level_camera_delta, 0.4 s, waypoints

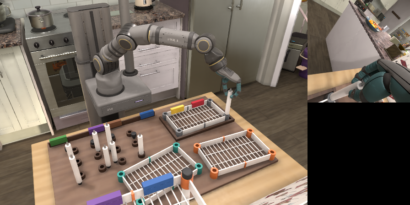R 273 525 793, 2 100 -1, 85 -2 -53, 9, tips 12 28 105, 20 51 105, 5 49 105. Base. Camera 663, -2 57 82, 100 3 0

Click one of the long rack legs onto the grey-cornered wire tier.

R500510500500500500491t501516494i499492497m500491496 B500500500
